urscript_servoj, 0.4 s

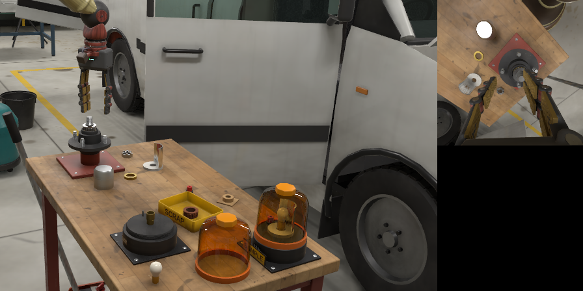R joints -25 4 30 94 0 52 -36, 509 226 205, 1 0 -100, -87 49 0, 56. Torso joints 247. Camera 378 -1473 723, 28 89 -35, 96 -27 7
servoj([-0.4359, 0.0641, 0.5173, 1.6491, 0.0033, 0.9007, -0.6239])
rq_move(146)
set_torso([0.247])

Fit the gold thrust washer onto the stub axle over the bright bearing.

servoj([-0.3097, 0.1800, 0.5363, 1.5704, -0.0040, 0.8465, -0.8500])
rq_move(151)
